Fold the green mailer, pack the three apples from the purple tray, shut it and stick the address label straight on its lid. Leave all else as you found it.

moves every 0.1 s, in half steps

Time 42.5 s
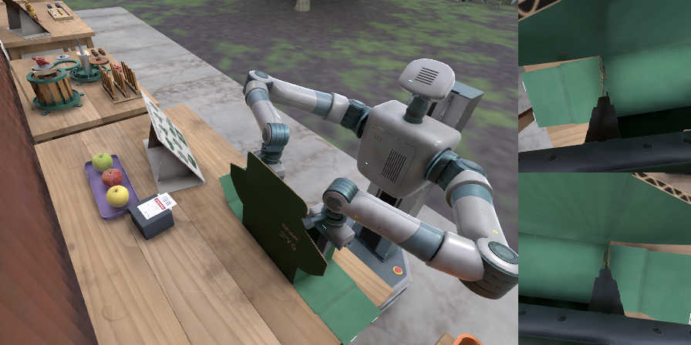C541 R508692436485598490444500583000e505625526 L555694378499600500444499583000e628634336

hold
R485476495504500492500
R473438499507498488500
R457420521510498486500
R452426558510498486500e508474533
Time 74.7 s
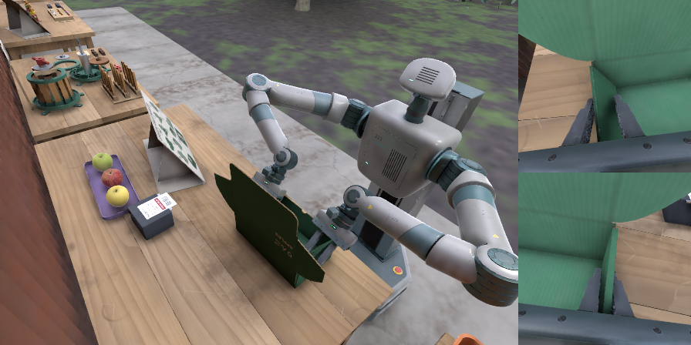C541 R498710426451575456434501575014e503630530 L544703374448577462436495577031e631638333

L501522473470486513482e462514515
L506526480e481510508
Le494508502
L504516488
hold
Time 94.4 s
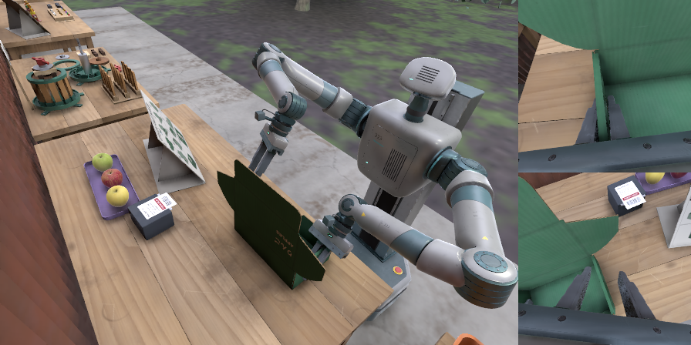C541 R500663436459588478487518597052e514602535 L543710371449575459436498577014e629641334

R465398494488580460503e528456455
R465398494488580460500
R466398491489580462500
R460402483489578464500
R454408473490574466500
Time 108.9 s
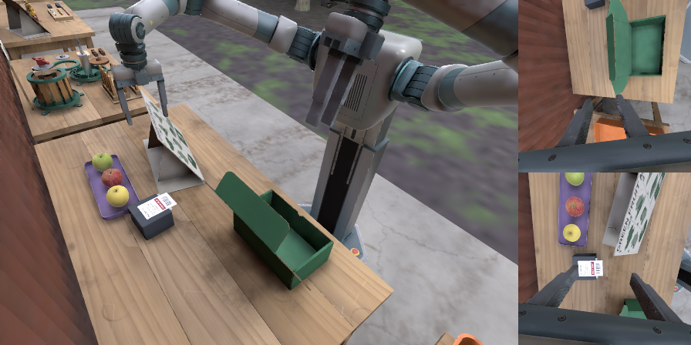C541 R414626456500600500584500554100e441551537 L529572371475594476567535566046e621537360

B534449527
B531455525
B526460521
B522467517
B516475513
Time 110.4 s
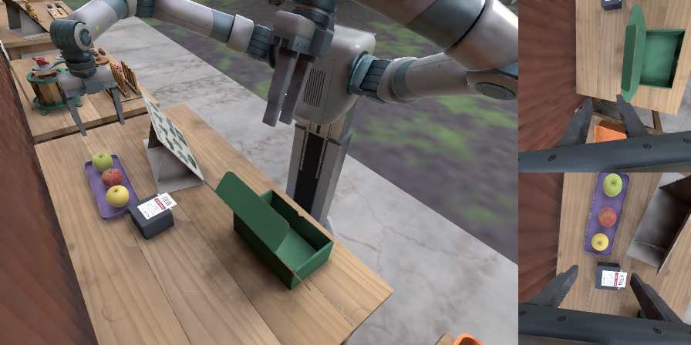C541 R385629446500600500578500562100e405554530 L511572370478594474560534573046e604537369

R423600598 L503496505
R422602599e483558559
R420604598e487554554
R422602596
R424602595e489568545
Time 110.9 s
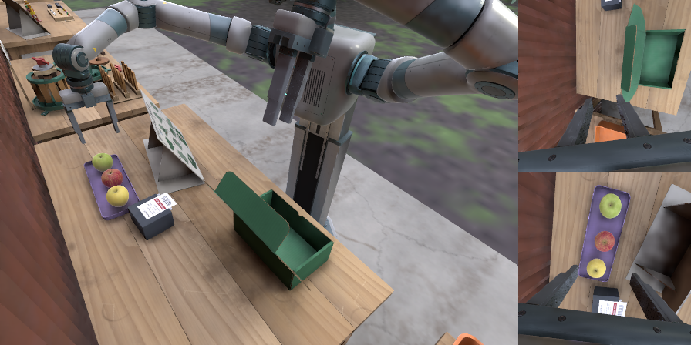C541 R368651466501600500578500562100e401566543 L511571371478594474560535573046e604537369

R423602598e491576544
R422602599501498502500
R422602599
R422602596
R424602595
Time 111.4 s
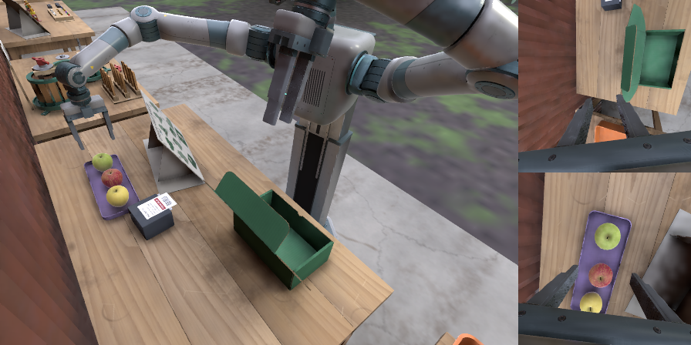C541 R351673485501600500578499563100e400580551 L511571371478594474560535573046e604537369

R428596590
R448568567
R472536538
hold
hold
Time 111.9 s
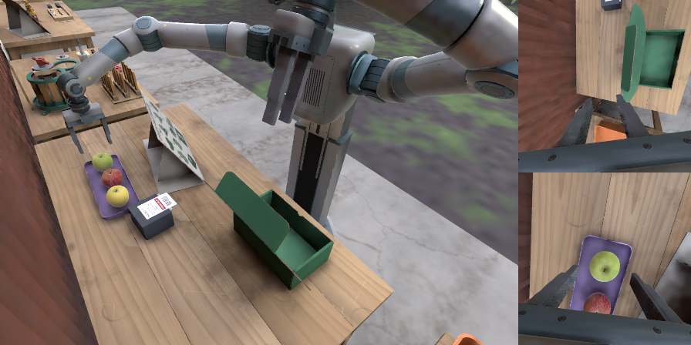C541 R341686498501600500578500563100e400588552 L511571371478594474560535573046e604537369

hold
R504496499
R506516498
R511552495
R512586492
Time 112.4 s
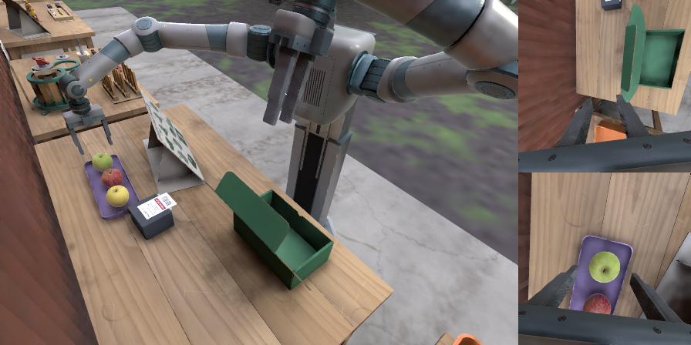C541 R341689497500600500578500563100e400589551 L511571371478594474560535573046e604537369

R508606495e498552453
R505600497e501554458
R504576499e501544466
R503548501499500503494
R503524501
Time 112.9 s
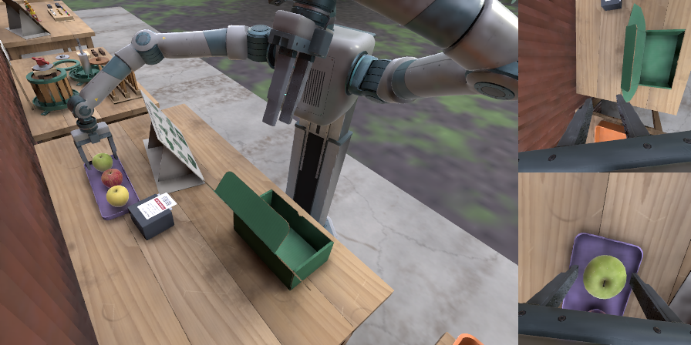C541 R342707497500600500578500563097e400598545 L511571371478594474560534573046e604537369

R504512502499500503494
R503504501500500500494
R503500501500500500494
R503496501500500500494
R503496501500500500494
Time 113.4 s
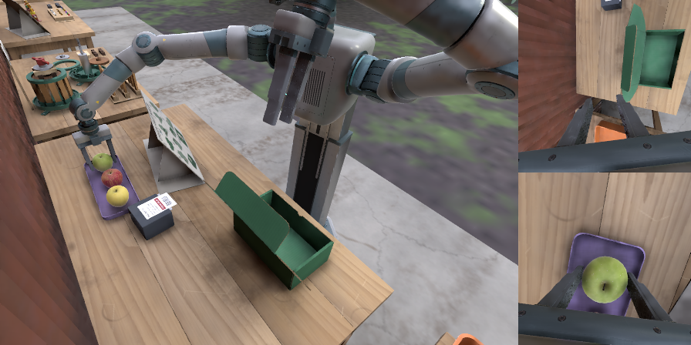C541 R342709497500600500578500563083e400600544 L511571371478594474560535573046e604537369

R503496501500500500494
R503496501500500500494
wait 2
R503496501500500500494
R503490501
R503458501
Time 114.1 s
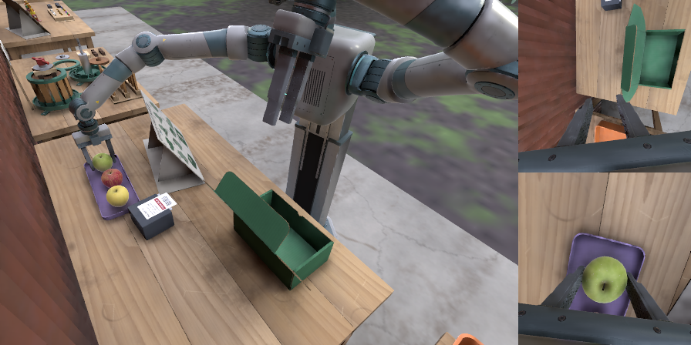C541 R342709497500600500577500563077e400600544 L511571371478594474560535573046e604537369

R503416501
R504374499
R514352496
R536354481e505422537
R564368466e507430536
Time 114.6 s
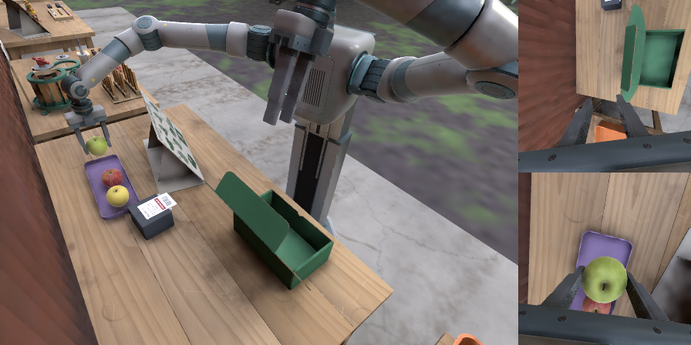C541 R345684495500600500578501563077e400587553 L511571371478594474560535573046e604537369

R594386446e506436524
R615400434
R626408427
R633412425
R636414423
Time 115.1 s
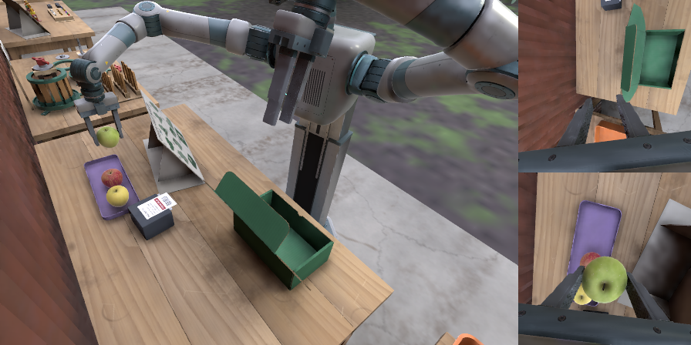C541 R368665482499600500578500563077e401576558 L511571371478594474560534573046e604537369

R636414423e502452470
R635414421
R635412421
R637414420
R638414422
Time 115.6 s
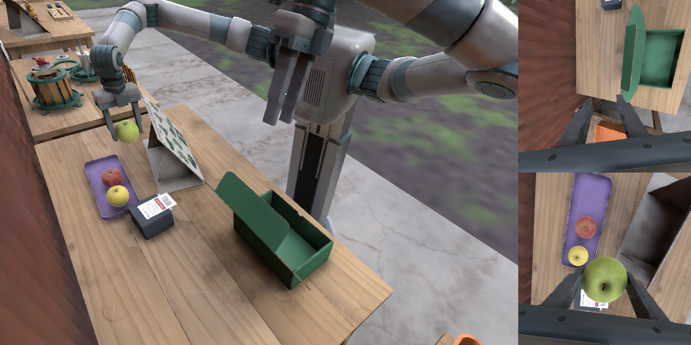C541 R395648466499600500578500563077e402566551 L511571371478594474560534573046e604537369

R639420423e507442424
R640426425e512440416
R644446432500500500500e513446410
R650468437e515456406
R655494444e515468402
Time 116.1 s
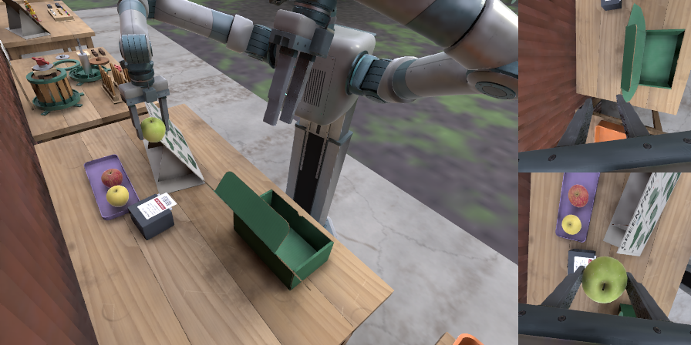C541 R423636452499600500578501563077e404555535 L511571371478594474560535573046e604537369

R661516450e518476393
R663530453e523482385
R665536456e529486373
R667538455e537490366
R668538457e545494358
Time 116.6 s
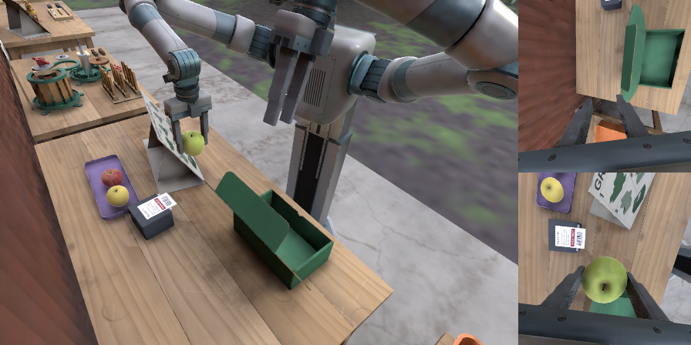C541 R456643443499600501578501563077e410550512 L511571371478594474560535573046e604537369

R668540457e557500353
R667538455e567502351
R667540455e578510349
R663540453e589514351
R656544443e597524355
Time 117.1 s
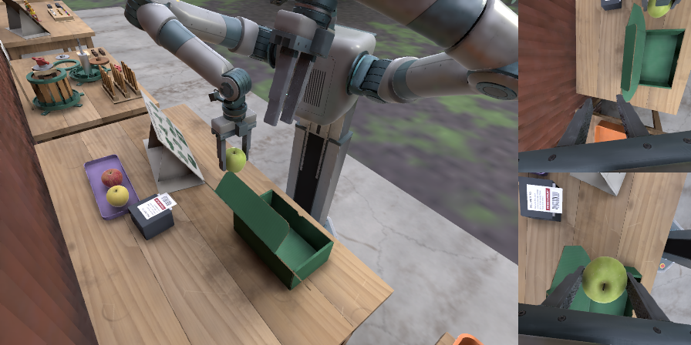C541 R490651433499600501578501563077e425550481 L512571370478594474560535573046e604537369

R647548432e604534363
R633554415e606548370
R624558402e609558381
R615562391e608570391
R612564386e614570401
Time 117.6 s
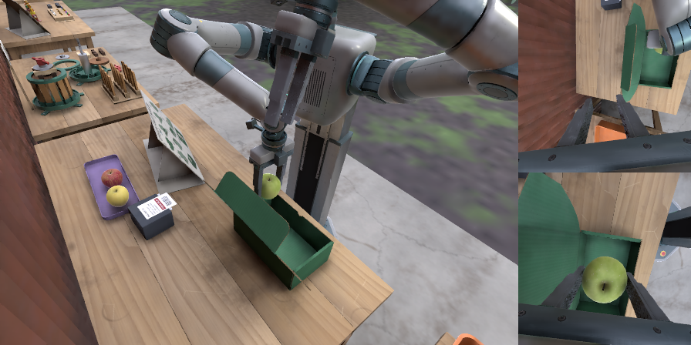C541 R516663415499600501578500563077e448559455 L512571370478594474559535573046e604537369

R611564384
R610564383
R610564383
R602560390
R573542421
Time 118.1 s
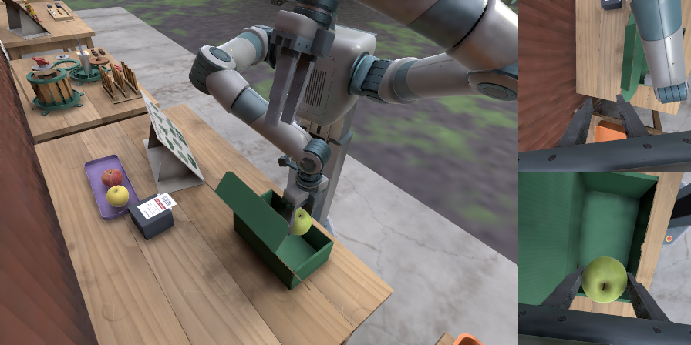C541 R539676392499600502578500563077e474575438 L512571370478594474559535573046e604537369

R539522458
hold
hold
hold
R498498501
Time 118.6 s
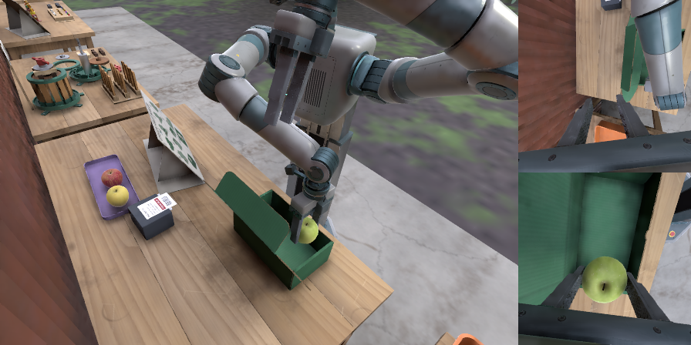C541 R542678388499600500578500563077e480578436 L511571371478594474560535573046e603537369

R500518500
R498552501e494558499
R498584504499500498500e496586498
R495602503e492612503
R493608504e496616505
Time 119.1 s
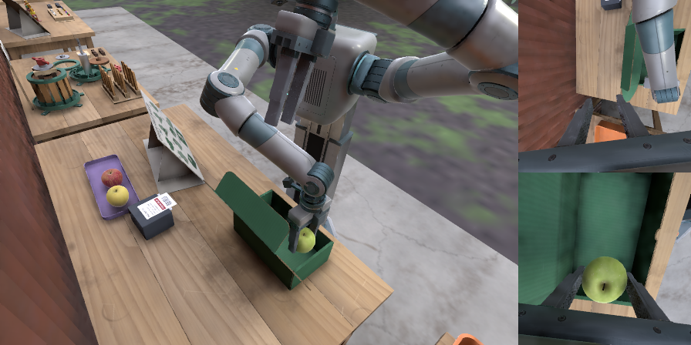C541 R541692388500600500578500563077e479590436 L512571370478594474559535573046e604537369

R495608503499502498500e501614509
R496596505e505602511
R498572504e505580511
R501544504e504556509
R499522503
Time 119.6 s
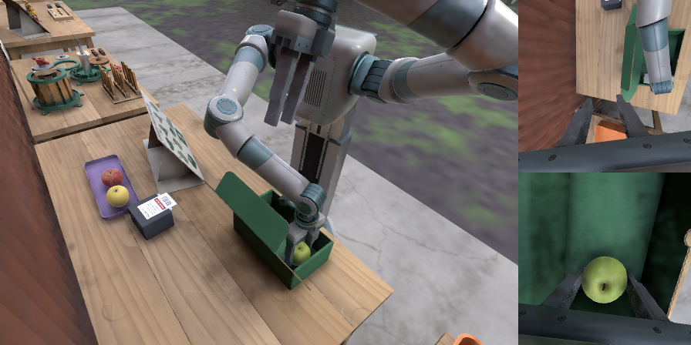C541 R541709388500600500578500562077e479609438 L512571370478594474559535573046e604537369

R499508503500500500521
hold
hold
hold
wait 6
R502444506
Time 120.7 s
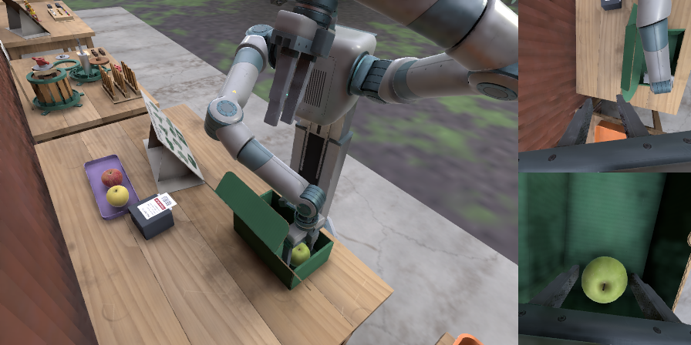C541 R541710388500600500578499562098e479610438 L512571370478594474559535573046e604537369

R504390509
R505346511
R499340517
R479356538
R452380562
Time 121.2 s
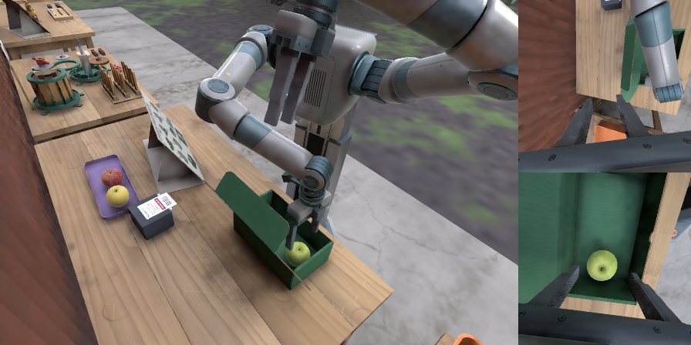C541 R541684391501600500578500562098e473593438 L512571370478594474559535573046e604537369

R423406586500500500500
R403424607
R392434616
R388438621503500501503
R389440623503500501500e380446591
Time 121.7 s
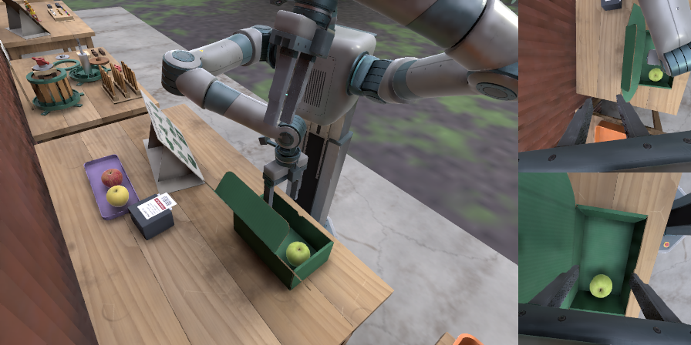C541 R522667410501600499578500563100e449580449 L511571370478594474560535573046e604537369

R391438622
R390440620
R388444617
R377454604
R369466588e402480636
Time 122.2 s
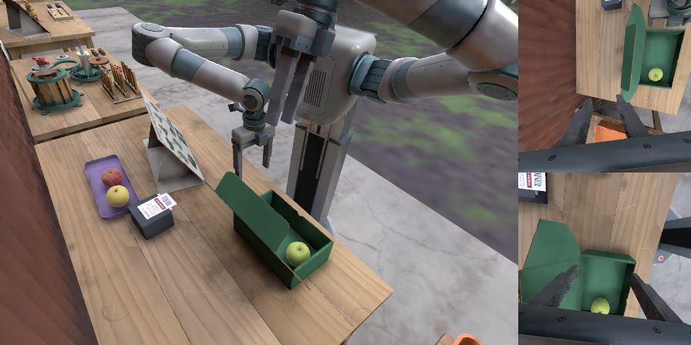C541 R499655433501600499578500563101e425570472 L512571370478594474559535573046e604537369

R357482563e408490641
R345496542
R336508524
R331514513
R331518508
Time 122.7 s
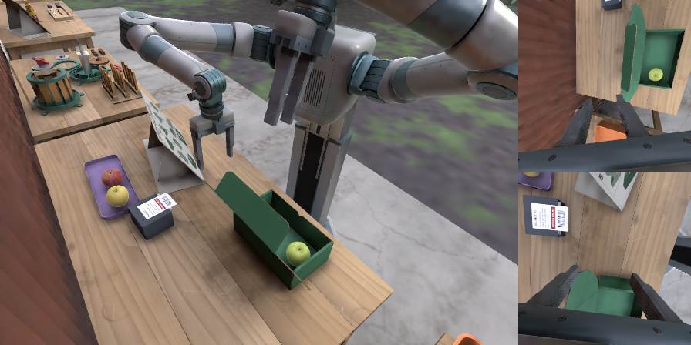C541 R467654441501600500578499563101e408571500 L511571370478594474559535573046e604537369

R330518506e464524602
R331518508e472520592
R331518508e479518578
R330518506
R331520508
